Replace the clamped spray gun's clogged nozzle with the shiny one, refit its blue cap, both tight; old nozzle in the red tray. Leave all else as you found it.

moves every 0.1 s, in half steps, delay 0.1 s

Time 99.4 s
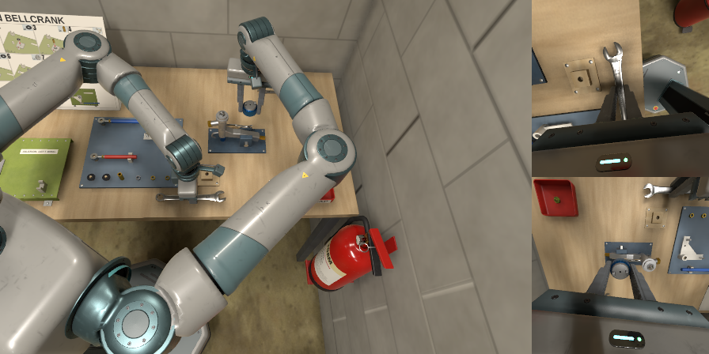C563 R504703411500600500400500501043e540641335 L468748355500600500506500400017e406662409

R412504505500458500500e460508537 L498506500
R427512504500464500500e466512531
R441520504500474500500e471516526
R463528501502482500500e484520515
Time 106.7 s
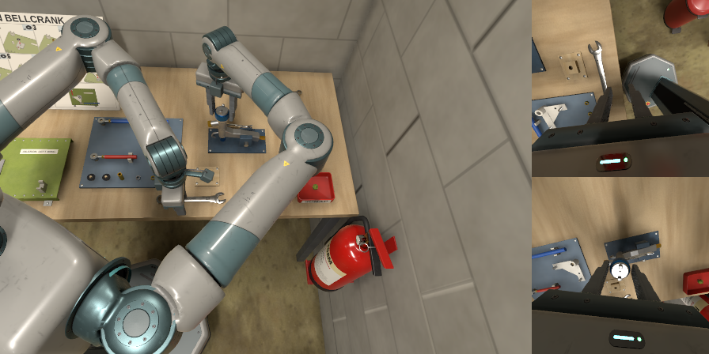C563 R487713412500600500599500488053e534646341 L463727341500600500506500400038e411648407

R499498498500360502500
R499498498500362502500
R498498500500362500500e498498501
R498498500500362500500
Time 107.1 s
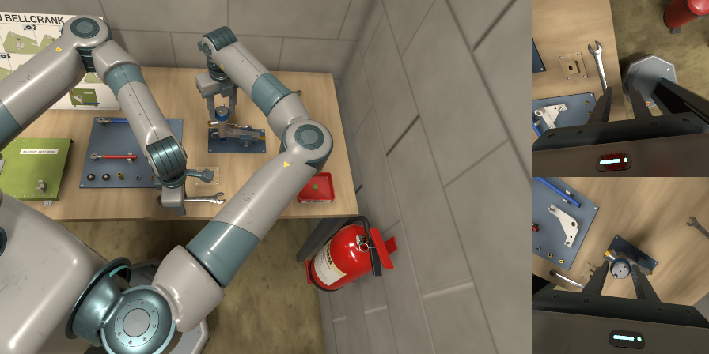C563 R487713412500600500578500562053e534646341 L463727341500600500506500400038e411648407

R498498500500362500500
R497498497500362500500
R499498498500362500500
R499498498500362500500
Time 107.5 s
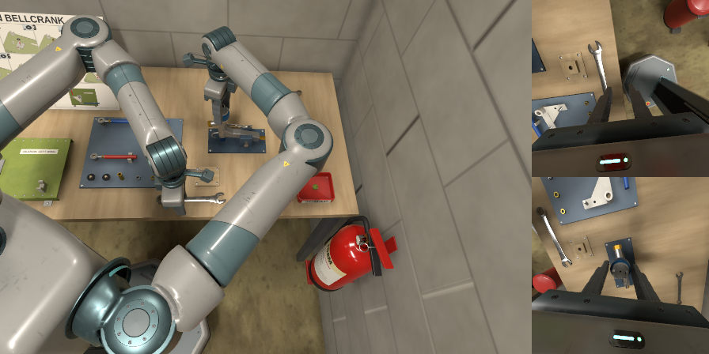C563 R487713412500600500512500599053e534646341 L463727341500600500506500400038e411648407

R498498500500366500500
R498498500500394500500
R498498500500426500460
R499498498500458500460
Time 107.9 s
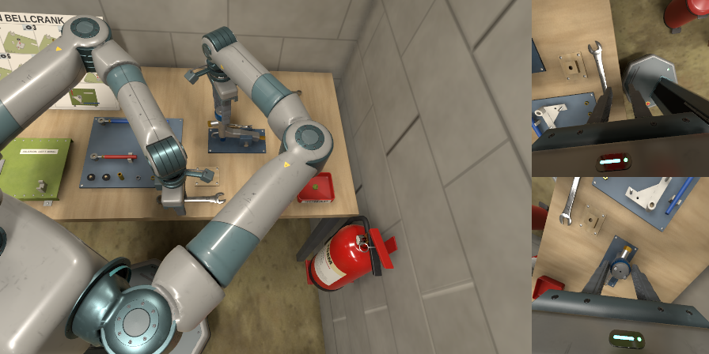C563 R487713412500600500450500587043e534646341 L463727341500600500506500400038e411648407

R499498498500478500460
R499498498500490500490
R499498498500496500490
R499498498500500500490
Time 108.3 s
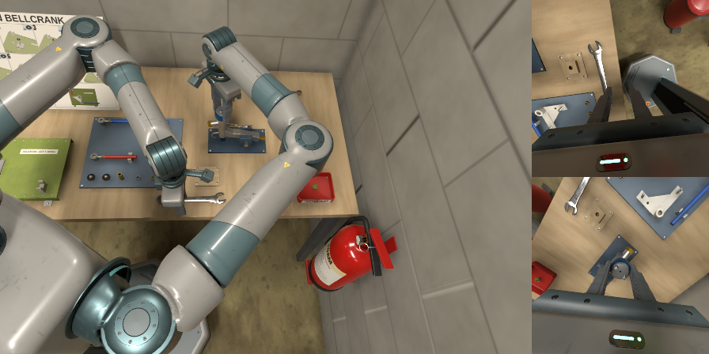C563 R487713412500600500442500581042e534647341 L463727341500600500506500400038e411648407

hold
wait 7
R499498498500524500500
R499498498500552500500
R499498498500586500500
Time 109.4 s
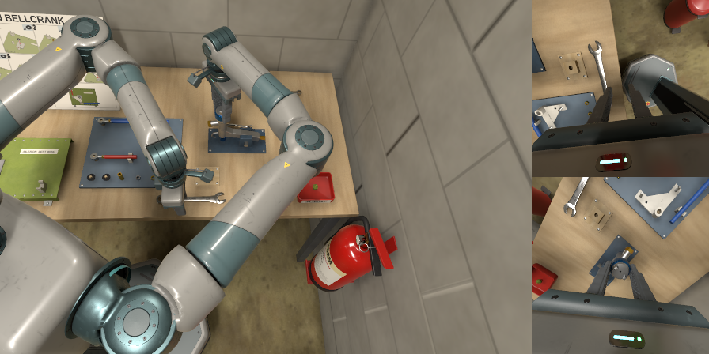C563 R487713412500600500451500587042e534647341 L463727341500600500506500400038e411648407

R499498498500610500500
R499498498500626500500
R499498498500634500500
R499498498500638500500
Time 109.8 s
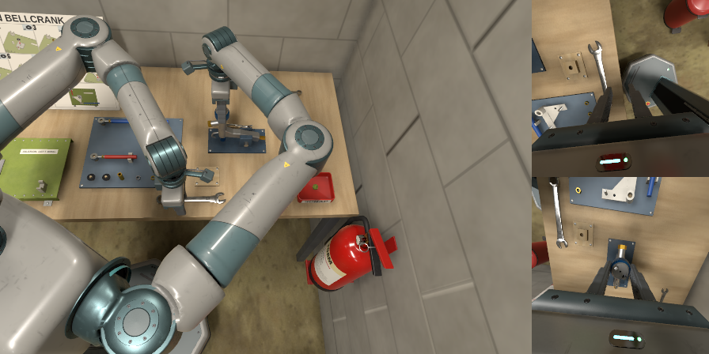C563 R487713412500600500515500599042e534647341 L463727341500600500506500400038e411648407

R499498498500638500500
R499498498500638500500e498492501
R499498498500638500500
R499498498500640500500
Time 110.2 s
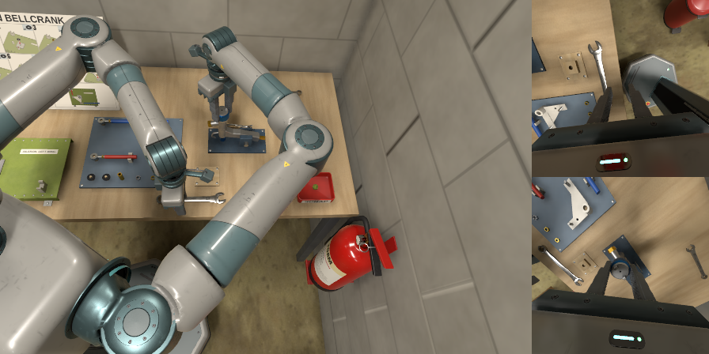C563 R487713412500600500580500559042e534645341 L463727341500600500506500400038e412648407

R499498498500640500500
R499498498500638500500
R499498498500638500500
R499498498500638500500
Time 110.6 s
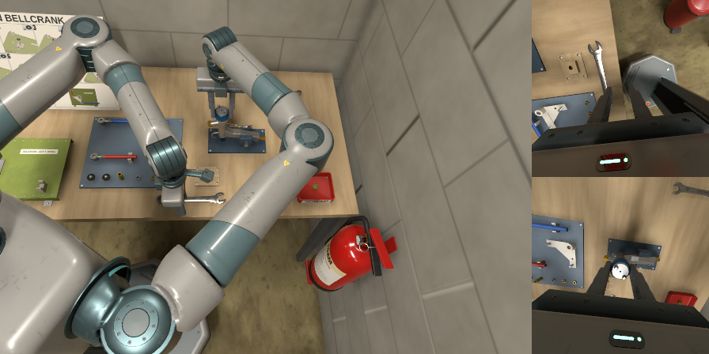C563 R487713412500600500599500485042e534645341 L463728341500600500506500400038e412648407

R499498498500638500500
R499498498500638500500
R499498498500638500500
R499498498500638500500
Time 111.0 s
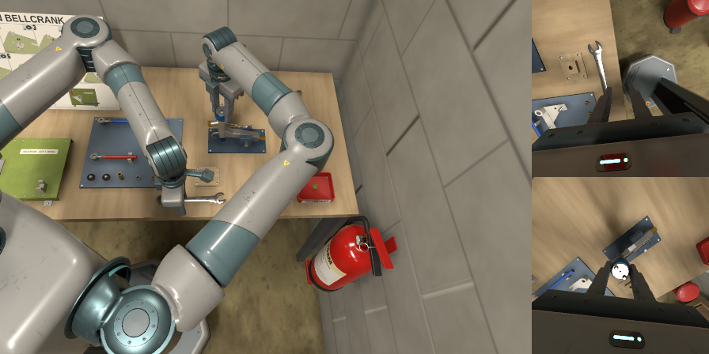C563 R487713412500600500560500420042e534645341 L463727341500600500506500400038e412648407

R499498498500640500500
R499498498500640500500
R499498498500634500500
R499498498500608500500
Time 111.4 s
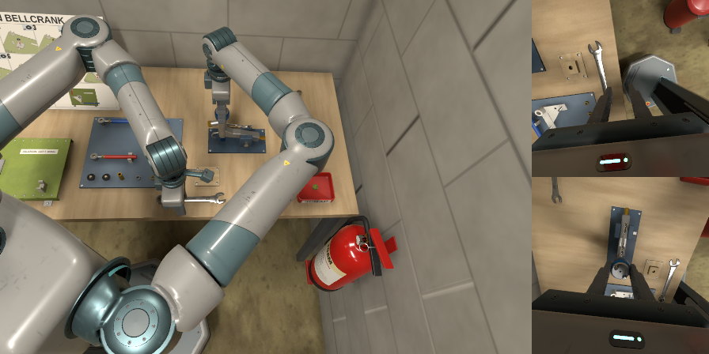C563 R487713412500600500486500401042e534644341 L463727341500600500506500400038e412648407

R499498498500576500500
R499498498500544500500
R499498498500520500510
hold
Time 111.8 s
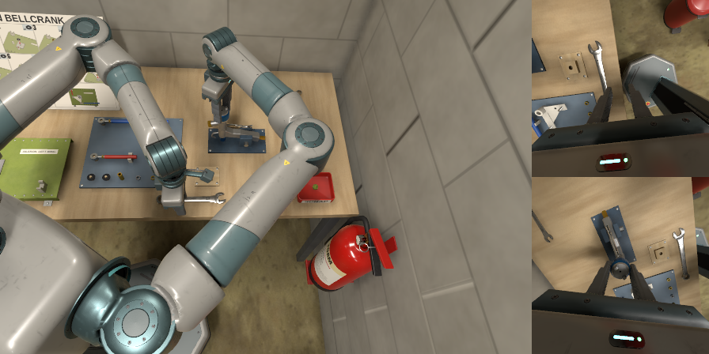C563 R487713412500600500454500411053e534644341 L463727341500600500506500400038e412648407

R499498498500496500500
R498498500500476500500
R498498500500450500500
R496498499500418500500
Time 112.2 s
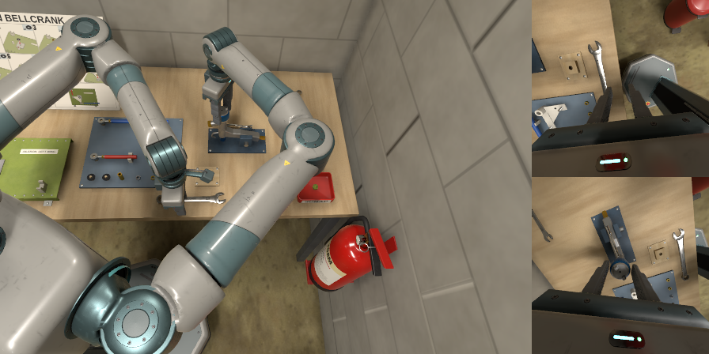C563 R487713412500600500463500407052e534644341 L463727341500600500506500400038e412648407

R497498497500390500500
R499498498500372500500
R499498498500366500500
R499498498500364500500
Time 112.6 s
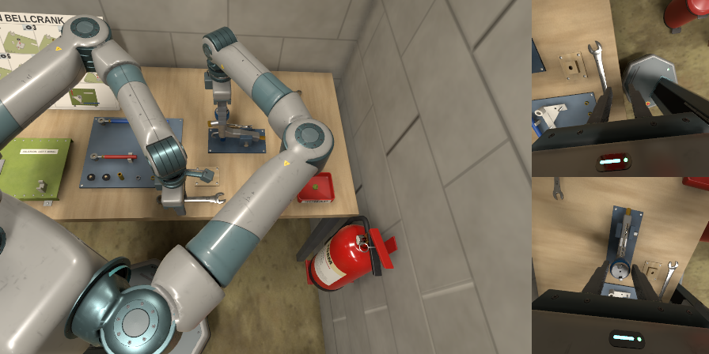C563 R487713412500600500528500404052e534645341 L463727341500600500506500400038e412648407

R499498498500362500500
R498498500500362500500
R498498500500362500500
R496498499500362500500e495500505
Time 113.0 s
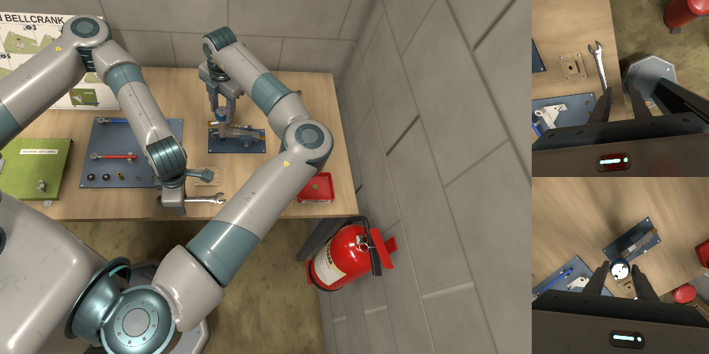C563 R487713412500600499587500452052e534646341 L463727341500600500506500400038e412648407

R497498497500360500500
R499498498500360500500
R499500498500362500500
R499498498500362500500
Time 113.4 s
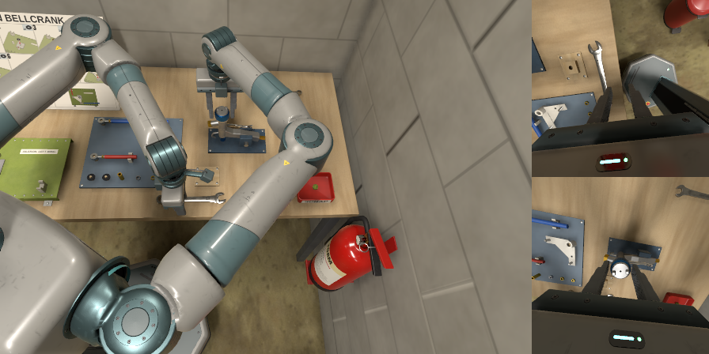C563 R487713412500600499596500528052e534646341 L463727341500600500506500400038e412648407

R498498500500362500500
R498498500500362502500
R498498500500362502500
R499498498500362500500
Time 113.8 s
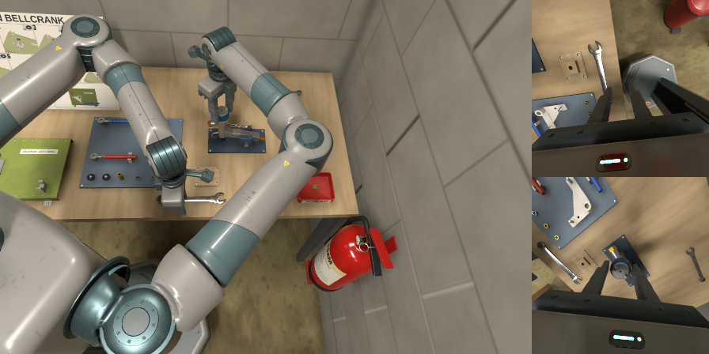C563 R487714412500600500548500587052e534646341 L463727341500600500506500400038e412648407

R499498498500362500500
R499498498500362500500
R498498500500366500500
R498498500500392500500
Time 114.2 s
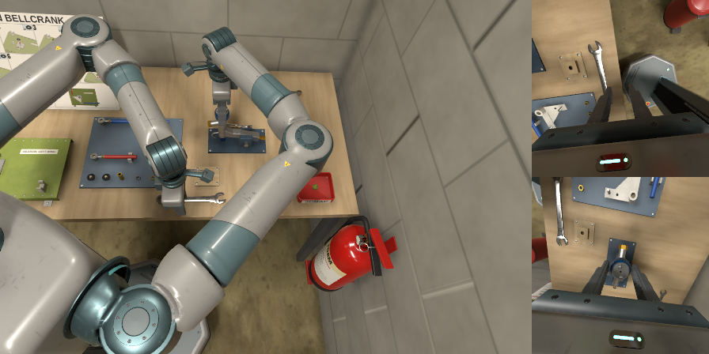C563 R487714412500600500473500596052e534647341 L463727341500600500506500400038e412648407

R499498498500426500460
R499498498500458500460
R499498498500480500460
R499498498500492500490
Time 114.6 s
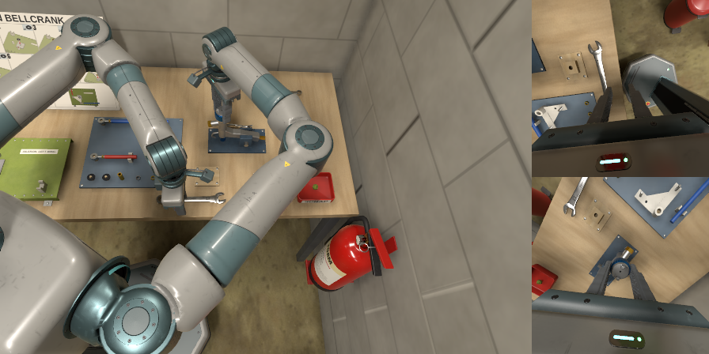C563 R487714412500600500443500582043e534647341 L463727341500600500506500400038e412648407

R499498498500496500490
R499498498500498500490
R499498498500500500500
hold
hold
